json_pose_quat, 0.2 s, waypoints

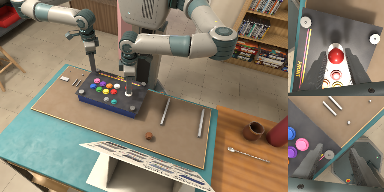R 455 -144 111, 0 0 -100, -80 -59 0, 60. L 536 97 118, 0 1 -100, 92 38 0, 42. Base. Camera 1128 320 825, -62 -15 -77, -32 94 8
{"right": {"position": [0.455, -0.144, 0.111], "rotation": [0.000, 0.893, -0.451, 0.000], "gripper": 0.060}, "left": {"position": [0.536, 0.097, 0.118], "rotation": [0.003, -0.556, -0.831, -0.004], "gripper": 0.042}, "base": [0.000, 0.000, 0.000]}

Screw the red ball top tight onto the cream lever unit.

{"left": {"position": [0.536, 0.097, 0.117], "rotation": [0.005, -0.255, -0.967, -0.002]}}
